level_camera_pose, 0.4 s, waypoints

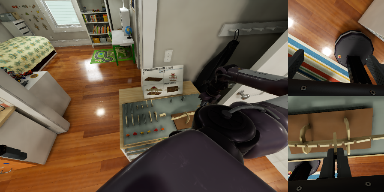R 427 566 417, 0 100 0, 98 0 18, 4. L -448 367 25, 0 100 0, 77 0 64, 110. Base. Head -40 48. Camera 1588, 0 75 67, 100 0 0
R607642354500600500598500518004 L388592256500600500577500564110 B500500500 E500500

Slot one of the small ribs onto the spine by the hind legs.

R619647354500600500598500518000
